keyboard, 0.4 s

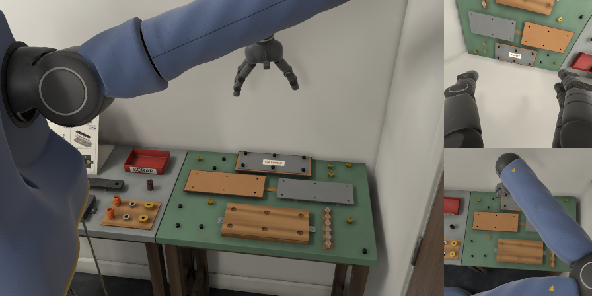R 116 700 1326, 7 97 23, -100 6 4, 152, tips 0 -92 177, 15 90 178, -15 90 178. Base. Camera 1909, -2 57 82, 100 3 0

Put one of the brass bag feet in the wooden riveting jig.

> d55 f49 s24 k2 q2
